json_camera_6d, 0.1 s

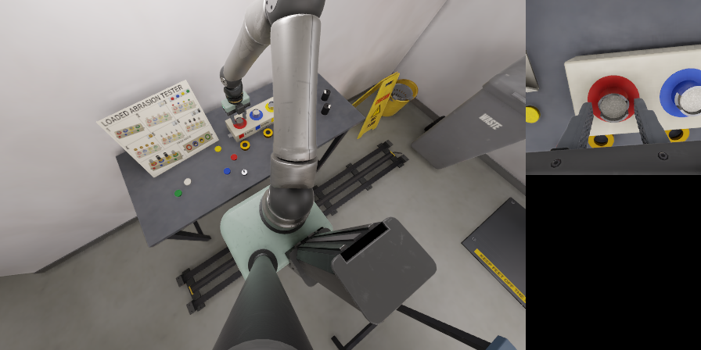R -112 -264 822, 0 37 93, 85 -50 20, 47. Base. Camera 755, 0 -37 -93
{"arm": {"position": [-0.112, -0.264, 0.822], "rotation": [-0.533, -0.785, 0.315, 0.846, -0.495, 0.197], "gripper": 0.047}, "base": [0.000, 0.000, 0.000]}

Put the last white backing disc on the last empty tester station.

{"arm": {"position": [-0.115, -0.262, 0.818], "rotation": [-0.533, -0.785, 0.315, 0.846, -0.496, 0.197], "gripper": 0.047}, "base": [0.000, 0.000, 0.000]}
